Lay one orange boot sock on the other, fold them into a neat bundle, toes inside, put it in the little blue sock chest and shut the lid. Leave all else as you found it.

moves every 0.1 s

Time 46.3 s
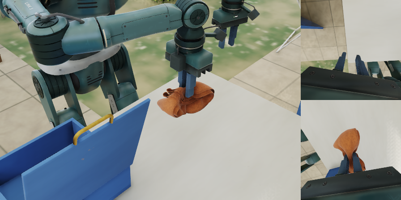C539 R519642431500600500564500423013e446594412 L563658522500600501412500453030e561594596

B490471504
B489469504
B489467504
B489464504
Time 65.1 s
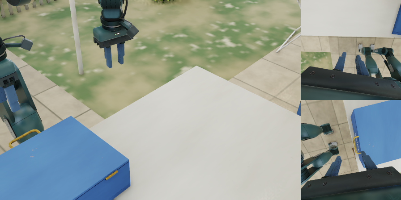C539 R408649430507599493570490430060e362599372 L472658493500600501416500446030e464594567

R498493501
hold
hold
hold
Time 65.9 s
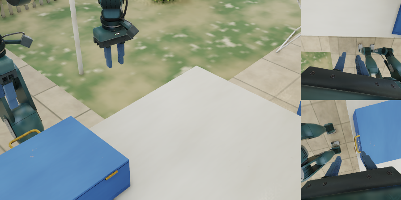C539 R408647430505600495570493429060e362598371 L472658493500600501416500446030e464594567

hold
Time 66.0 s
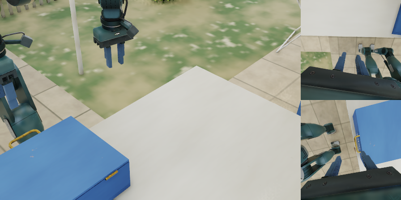C539 R408647430505600495570493429060e362598371 L472658493500600501416500446030e464594567

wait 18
R500500500500500501500
done
